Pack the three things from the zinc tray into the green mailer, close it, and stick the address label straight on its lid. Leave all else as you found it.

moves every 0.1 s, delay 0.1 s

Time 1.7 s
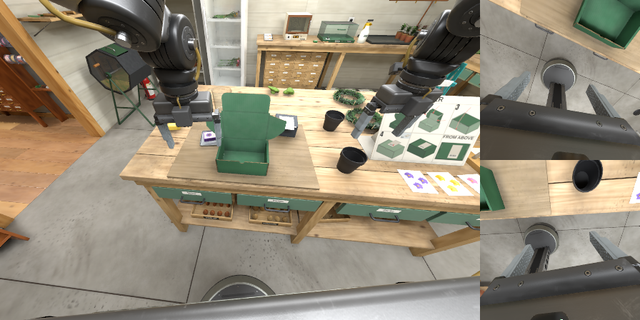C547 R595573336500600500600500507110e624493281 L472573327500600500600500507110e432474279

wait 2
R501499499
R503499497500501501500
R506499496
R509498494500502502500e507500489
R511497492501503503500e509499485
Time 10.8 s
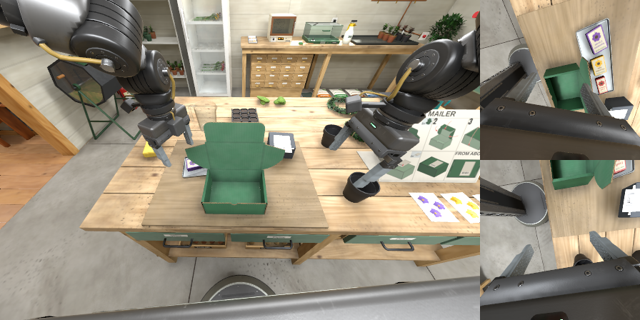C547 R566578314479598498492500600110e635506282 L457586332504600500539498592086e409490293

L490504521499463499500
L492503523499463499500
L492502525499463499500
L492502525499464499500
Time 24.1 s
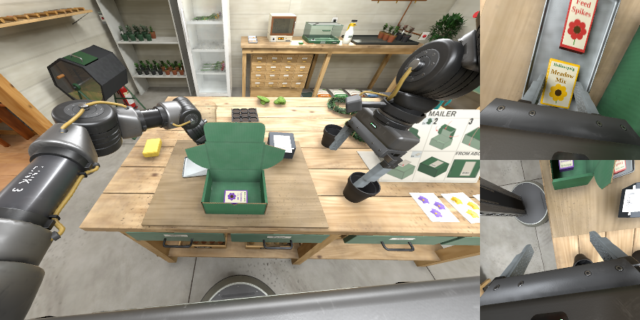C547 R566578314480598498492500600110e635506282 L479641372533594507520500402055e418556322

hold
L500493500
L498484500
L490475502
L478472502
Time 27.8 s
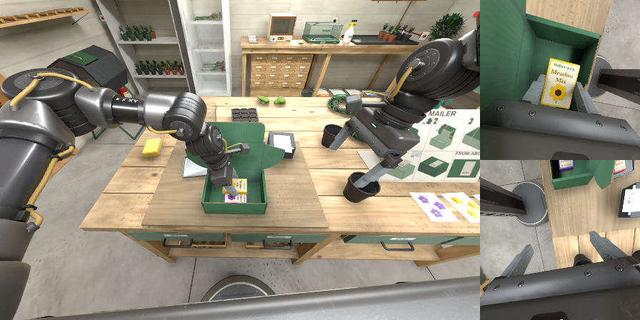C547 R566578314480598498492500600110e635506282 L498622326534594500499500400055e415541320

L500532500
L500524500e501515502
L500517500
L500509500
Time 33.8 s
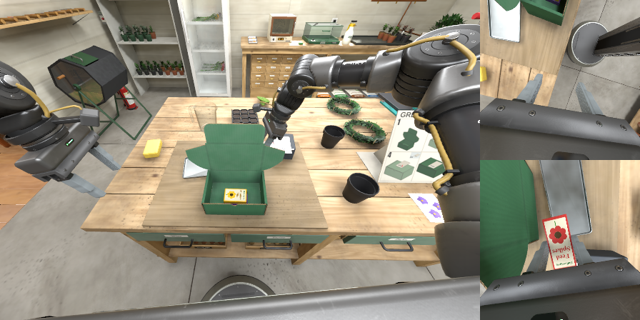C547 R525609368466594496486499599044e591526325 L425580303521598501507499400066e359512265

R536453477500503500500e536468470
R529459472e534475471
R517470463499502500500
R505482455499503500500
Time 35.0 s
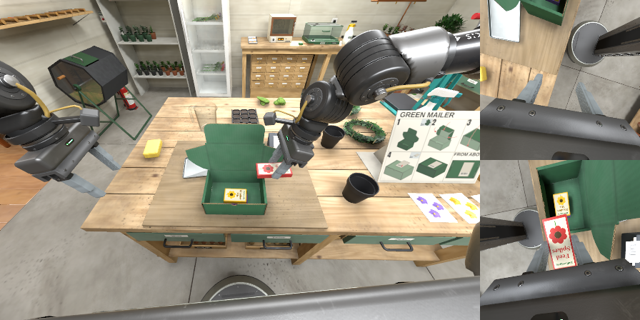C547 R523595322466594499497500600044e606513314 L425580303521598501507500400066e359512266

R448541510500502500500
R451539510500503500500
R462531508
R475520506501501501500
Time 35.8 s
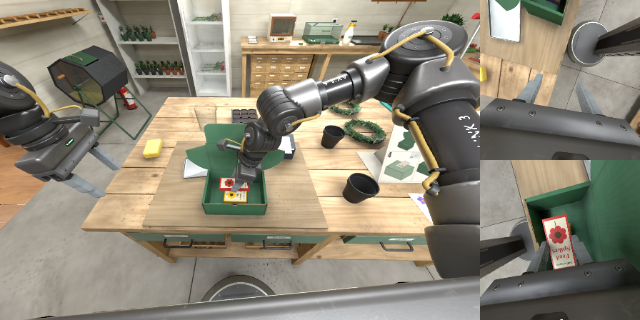C547 R496617326466594501502500600044e576526329 L425580303521598501507500400066e359512265

hold
R500507500
R500515500
R500526500e495517505
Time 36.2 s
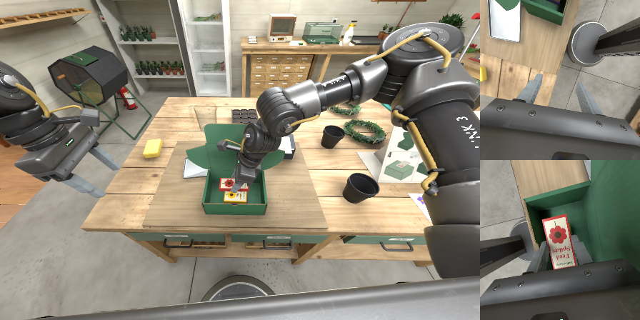C547 R496619326466594501502500600044e576527329 L425580303521598501507500400066e359512266

R500532501
R501530501
R501522500
R501513499
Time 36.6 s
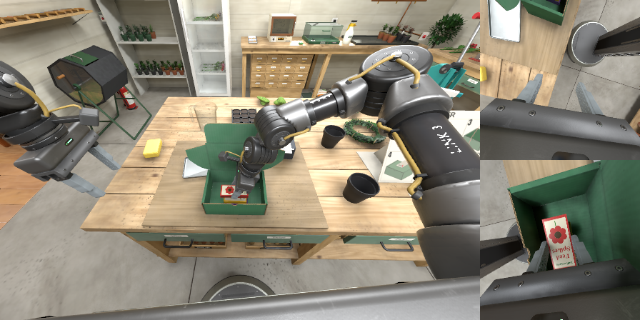C547 R496630327466594500502500600044e574535331 L425580303521598501507500400066e359512265

R500507499500500500511
R500503500
hold
hold
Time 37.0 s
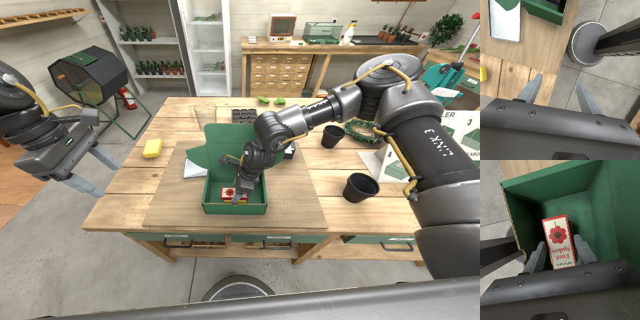C547 R496633327466594500502500600055e574538332 L425580303521598501507500400066e359512265

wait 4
R501500500
hold
hold
hold
R500494500
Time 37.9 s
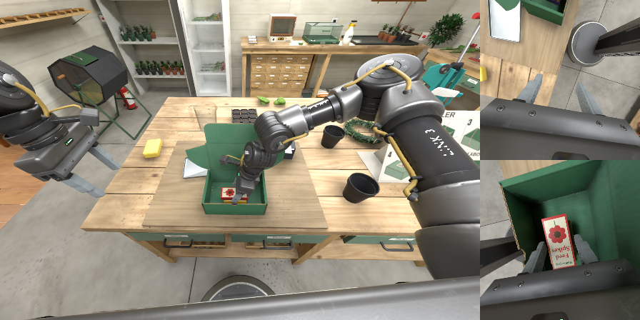C547 R496633327466594500502500600055e574538332 L425580303521598501507500400066e359512265

R500486500
R500473500
R500463498e504470493
R500457495e503464490
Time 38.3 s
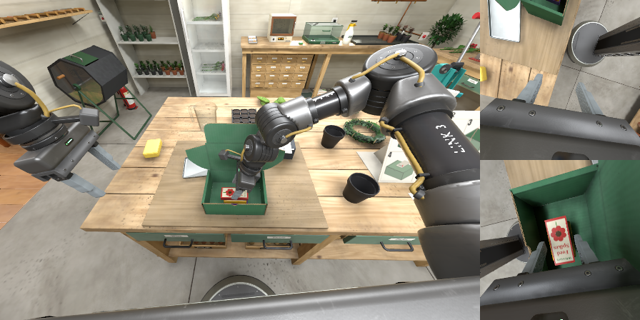C547 R496625327466594501502500600055e575534331 L425580303521598501507500400066e359512265

R499457490
R500464483
R500471477
R500481480
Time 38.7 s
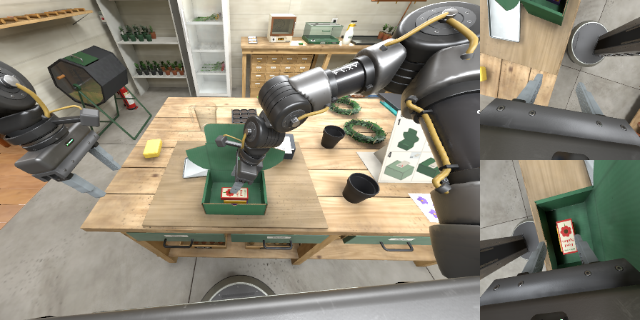C547 R496609322466594501502500600055e577521327 L425580303521598501507500400066e359512266

R500488486
R500494493
hold
hold
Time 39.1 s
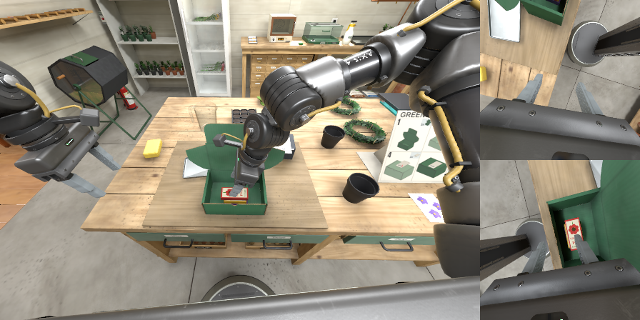C547 R496605317466594501502500600055e577516325 L425580303521598501507500400066e359512266

hold
B496500499
B486500496
B472500492
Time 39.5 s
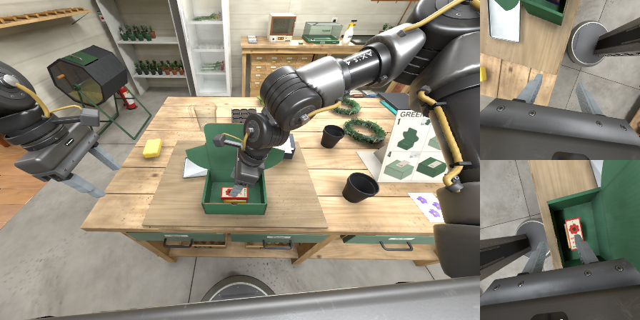C547 R496605316466594500502500600055e576516325 L425580303521598501507499400066e359512265

B458500488
B449501485
B444501484
B444501485
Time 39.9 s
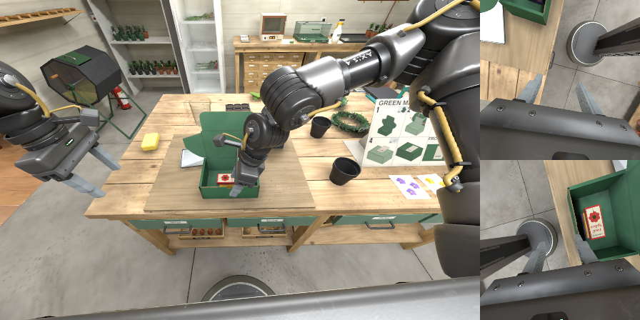C547 R496605317466594500502500600055e575516329 L425580303521598501507500400066e359512268

B449501486
B458500488
B469500493
B484500495
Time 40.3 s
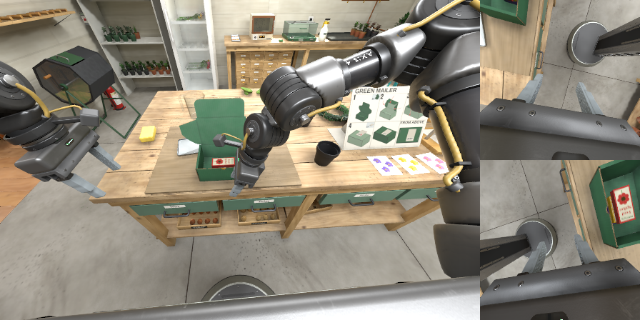C547 R496605317466594501502500600055e576516327 L425580303521598501507500400066e359512268

hold
hold
hold
hold
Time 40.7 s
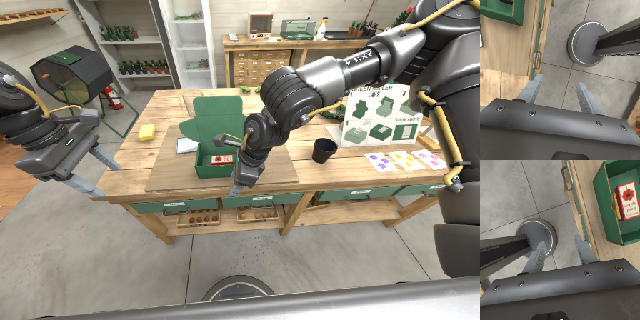C547 R496605316466594500502500600055e577516324 L425580303521598501507499400066e359512265

hold
R502498502502495500500 L501500503501505500497
R504497510504488500496 L502502511502512500500
R507495520506479499500 L504504522504521501500
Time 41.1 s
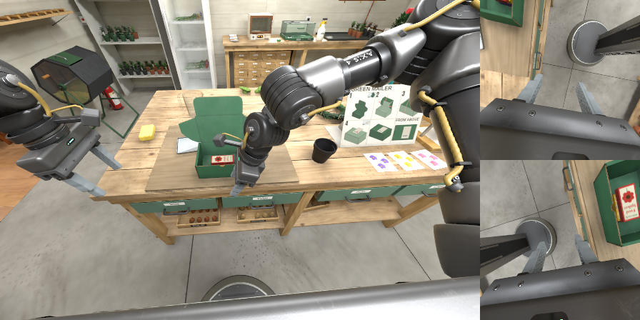C547 R496604318466594501497498600055e577516325 L425580305521598501502501400066e360512267

R509493525508472498493 L506504528506528501484
R510491527510467499500 L507503530507532501500
R511490528511466499497e507490494 L507503530508534500492e515496520
R511490528512466499500 L506504532508534500500e516495519
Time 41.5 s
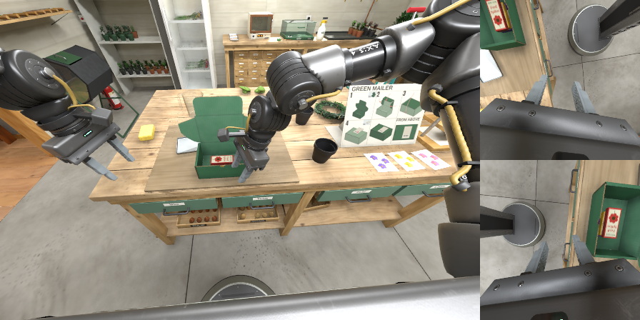C547 R500601327468595498458487590045e581515324 L427582315520598500463508407043e364511274

R510490528512466498497 L505505532508534501494
R510491529511465498500 L506505532507534501500
R511491529510466498497 L507504532507534501500
R511491528510466499500 L506504532507534500500
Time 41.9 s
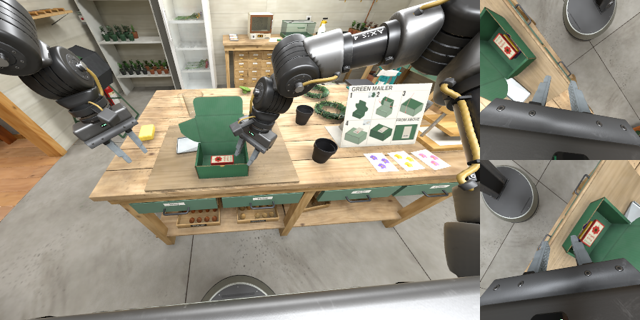C547 R504598339471596498421477556039e582511321 L430583329520598500424515437036e372510282

R511491528511466499497e495489495 L506504531508534500500
R510492528511465499500e492488495 L506504531508535500500
R509492528510465499500 L506504531508534501500
R510493529509466499500 L506504532507534501500e526494517
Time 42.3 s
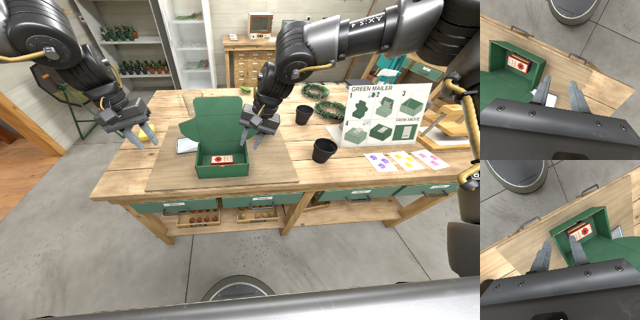C547 R509594351473596498404474509036e580507320 L432585342520598500404519482036e380509291

R511492530510465499500 L507505533507534501500
R511493529510465499500 L507504532507534501500
R510493529509465499500e486501502 L506504531507534501500
R509493529509466498500e486507505 L506504531507534500500
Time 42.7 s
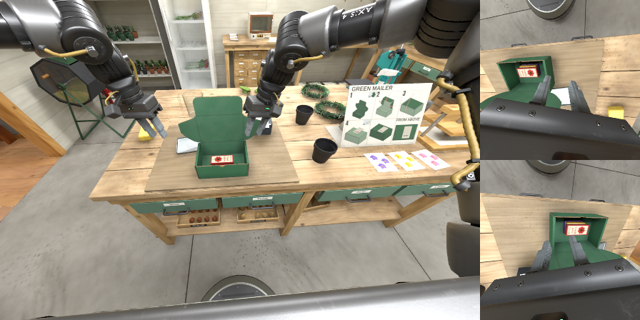C547 R513591363476597498412477458036e574504318 L435587355519598500407518531036e391508298

R509494529508465498500e486510507 L506504532507534500500e528505518
R509496530508465498500e483512508 L506504532507535501500e528510520
R509498530508465499500e480513508 L506505532507535501500e530512520
R509500529508465499500e477515508 L506505532507534501500e533514519
